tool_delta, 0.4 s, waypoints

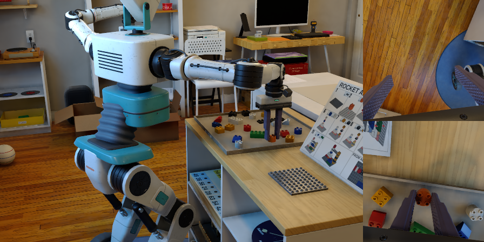R 337 594 1569, 0 100 0, -97 -1 -25, 30. L -281 402 2291, 0 100 0, 67 0 -74, 128. Base. Camera 640, -1 32 95, 100 3 0

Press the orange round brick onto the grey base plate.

R565510460500500500470 B500500500
